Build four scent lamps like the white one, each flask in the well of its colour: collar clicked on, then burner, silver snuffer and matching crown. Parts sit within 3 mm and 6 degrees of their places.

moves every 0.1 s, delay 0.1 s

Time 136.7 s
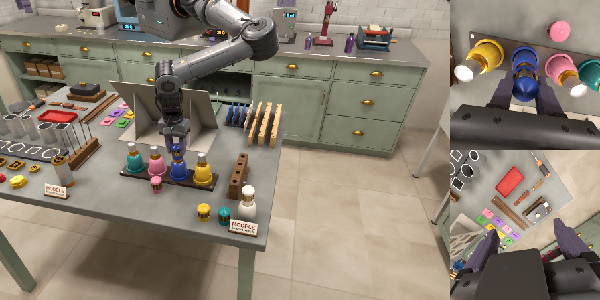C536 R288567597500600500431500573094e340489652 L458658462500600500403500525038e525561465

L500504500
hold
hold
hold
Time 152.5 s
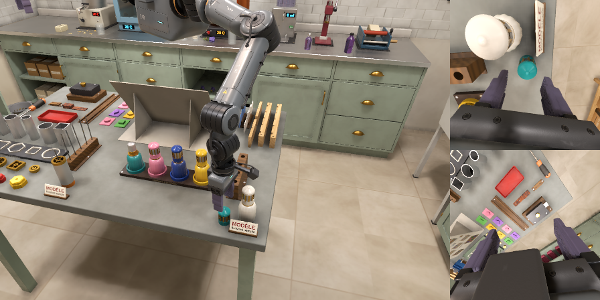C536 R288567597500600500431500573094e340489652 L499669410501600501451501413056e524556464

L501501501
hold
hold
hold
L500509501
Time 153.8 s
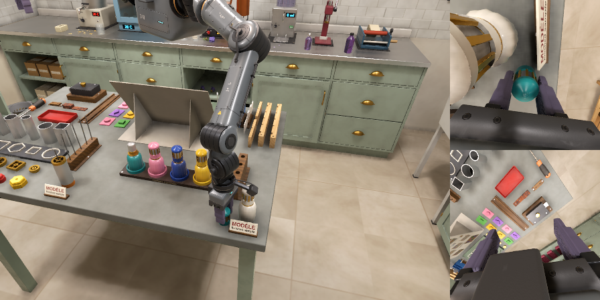C536 R288567597500600500431500573094e340489652 L499683409501600501451501413038e517562461

hold
L500500500500500500497
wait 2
L500497500
L500492500
L500485500
L497478501
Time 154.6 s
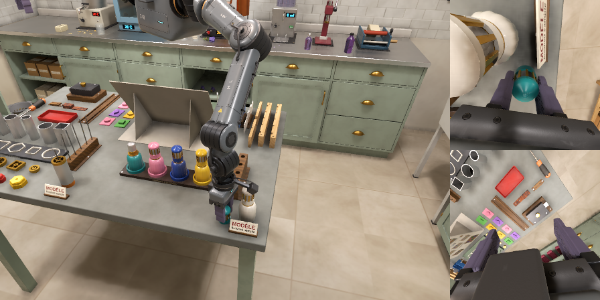C536 R288567597500600500431500573094e340489652 L499680409501600501451501413038e518561461

L490469507500501500500
L481463514500503500500
L473459520500505500500
L467458525500506500500
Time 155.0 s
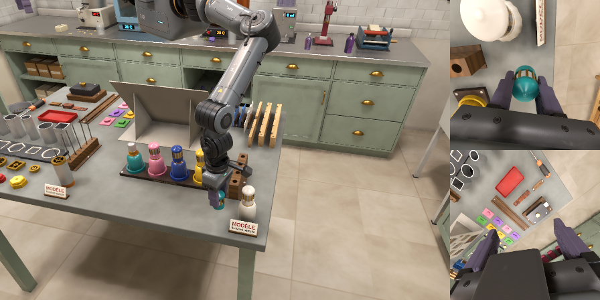C536 R288567597500600500431500573094e340489652 L493665413501600500448500415038e525556464

L464459528501507500500
L462460529501508500500
L459463530501510500500
L458468531501512500500
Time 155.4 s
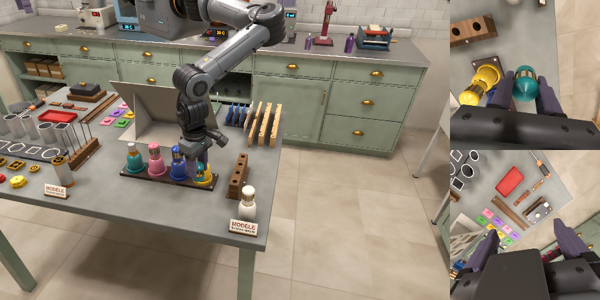C536 R288567597500600500431500573094e340489652 L477647426501600499438500421038e530551467

L455473533501515500500
L454478535501517500500
Re500500500 L452485536501518501500e475498484
L452492536501518501500e469497482
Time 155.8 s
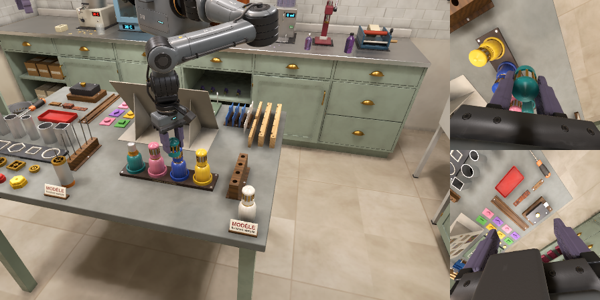C536 R288567597500600500431500573094e340489652 L457636441501600500421501438038e524551464

L451496536500517500500e462495480
L452500537501515500500e456490480
Re499500501 L452501536501513501500e450482483
L453502536500511501500e446475486
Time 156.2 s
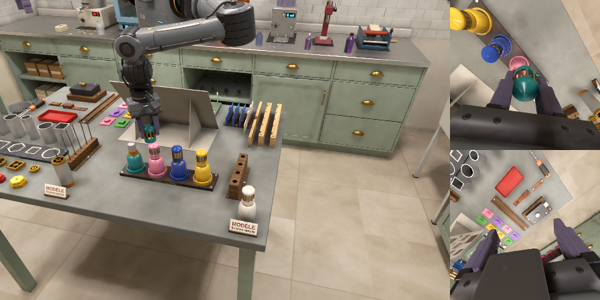C536 R288567597500600500431500573094e340489652 L435634457500600500408500460038e508548455

L458508533500508500500e445481490
L463515529501506500500e447495495
L473517521501505500500
L483514513
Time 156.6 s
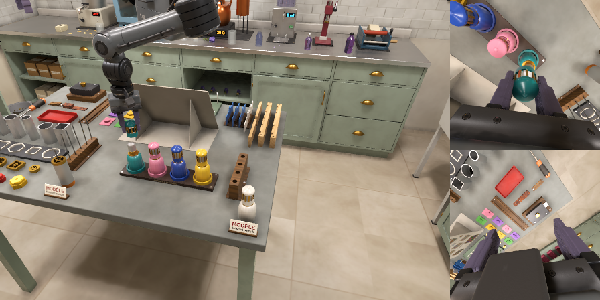C536 R288568597500600500431500573094e340489652 L417639471501600500404501471038e483541450

L492507505500501501500
hold
hold
hold
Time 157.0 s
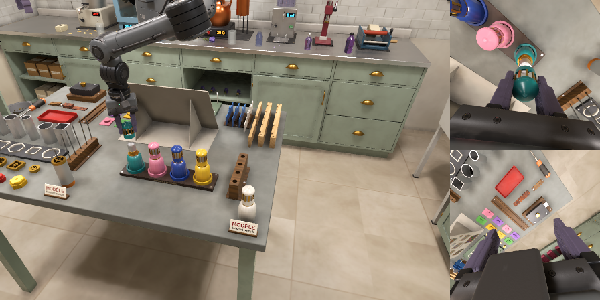C536 R288567597500600500431500573094e340489652 L414642473500600500404500473038e477543450

L500504500
L500510500
L500519500
L500526500
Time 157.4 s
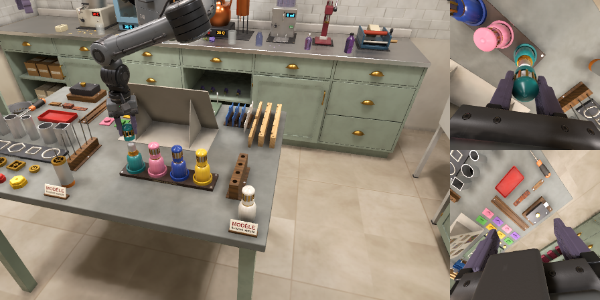C536 R288567597500600500431500573094e340489652 L414645473500600500404500473038e477544450

L500529500
L500528500
L500521500
L500513500500500500514
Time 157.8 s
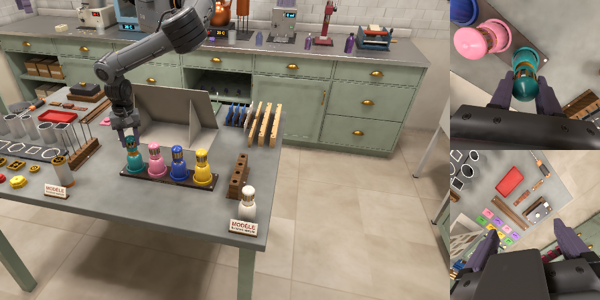C536 R288567597500600500431500573094e340489652 L414658473500600500404500473038e474551450

L500507500
L500504500
hold
hold
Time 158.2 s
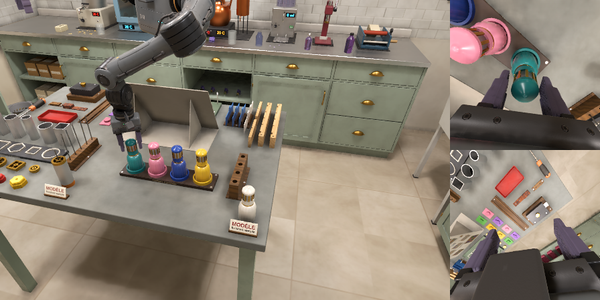C536 R288567597500600500431500573094e340489652 L414661473500600500404500473052e473553450

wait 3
L500496500
L500490500e500493500
L500481500e503486499
L501473498
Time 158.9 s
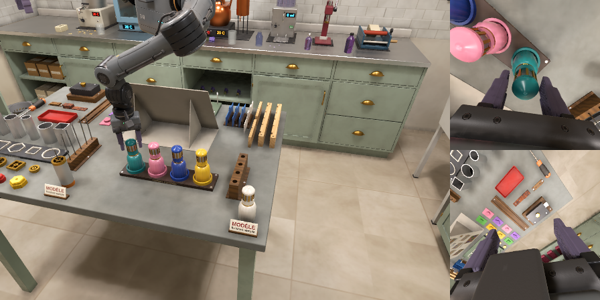C536 R288567597500600500431500573094e340489652 L414658473500600500404500473052e473552450

L503465492
L504460485500500500540
L506463475500500500540
L508469470500500499540
